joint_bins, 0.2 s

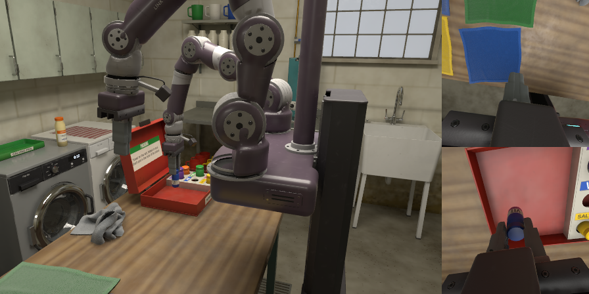R joints 13 56 4 101 1 18 -17, 458 -282 152, 1 0 -100, 5 -100 0, 27. L joints 19 -11 11 133 2 41 -20, 297 263 418, 10 1 -100, 0 -100 -1, 0. Torso joints 942. Base. Camera -116 814 623, 31 -91 -29, -94 -33 1

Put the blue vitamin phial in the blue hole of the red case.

152 132 126 119 130 135 117 62 128 128 128 128 128 128 128 1 128 128 128 128
